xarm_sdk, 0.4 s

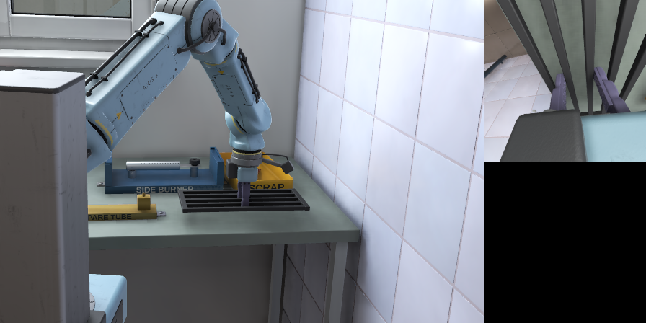R 569 -292 51, -1 -1 -100, 98 21 -1, 39. Base. Camera -752 -306 527, 96 2 -28, 3 -100 5
arm.set_servo_cartesian([568.8, -292.2, 51.3, -179.4, 0.4, 102.1])
arm.set_gripper_position(458)
base.move(0.0, 0.0, 0.0)

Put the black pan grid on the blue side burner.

arm.set_servo_cartesian([598.2, -261.4, 126.7, -179.9, 0.5, 102.0])
arm.set_gripper_position(339)
base.move(-0.1, 0.0, 0.0)
